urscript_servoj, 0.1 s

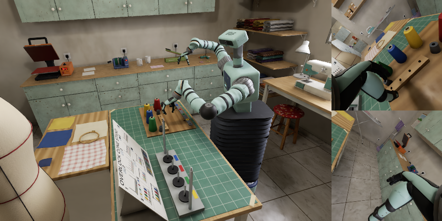R joints 140 116 -107 128 -130 103 -150, 400 -400 1141, 0 -1 -100, 91 -42 0, 81, tips 13 -10 103, 18 89 104, 3 90 105. L joints 70 56 -52 115 88 -120 124, 527 185 974, 0 0 -100, -95 -32 0, 38, tips 13 -14 105, 20 -65 105, 5 -65 105. Torso joints 230. Base. Camera 488 1316 1607, 5 -88 -48, -100 -3 -4
servoj([2.4421, 2.0240, -1.8713, 2.2398, -2.2739, 1.8030, -2.6244]) # right
rq_move(0) # right
set_thumb([0.013, -0.010, 0.103]) # right
set_index([0.018, 0.089, 0.104]) # right
set_middle([0.003, 0.090, 0.105]) # right
servoj([1.2216, 0.9852, -0.9099, 2.0118, 1.5272, -2.0990, 2.1716]) # left
rq_move(134) # left
set_thumb([0.013, -0.014, 0.105]) # left
set_index([0.020, -0.065, 0.105]) # left
set_middle([0.005, -0.065, 0.105]) # left
set_torso([0.230])
set_base([0.000, 0.000, 0.0000])

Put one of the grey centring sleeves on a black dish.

servoj([2.4424, 2.0252, -1.8713, 2.2397, -2.2728, 1.8024, -2.6251]) # right
servoj([1.2902, 0.8265, -0.9603, 1.8590, 1.4790, -2.1075, 2.1795]) # left
